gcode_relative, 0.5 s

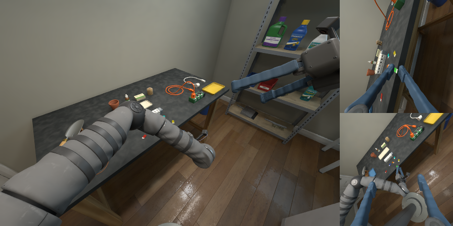R 420 -213 1255, 47 49 -73, 27 -87 -41, 124. L 580 -9 883, 82 44 -37, -22 -35 -91, 13. Camera 104 5 1435, 76 5 -65, 6 -100 0

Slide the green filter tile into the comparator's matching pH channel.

T2 G91 G1 X1.3 Y3.8 Z-14.2 A15.0 B-8.8 C-6.8 S12.8
